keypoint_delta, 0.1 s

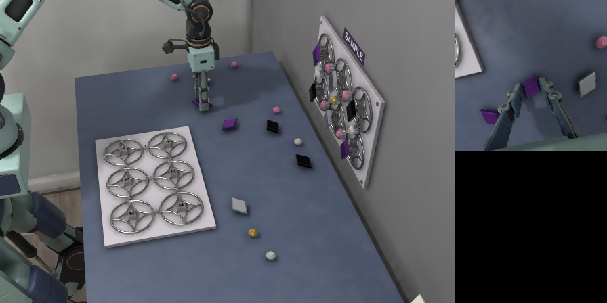R -84 981 1303, 0 100 0, -25 0 97, 37. Base. Camera 1010, -1 67 74, 100 1 0

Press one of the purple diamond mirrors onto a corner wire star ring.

R500500500498500507502500492 B500500500
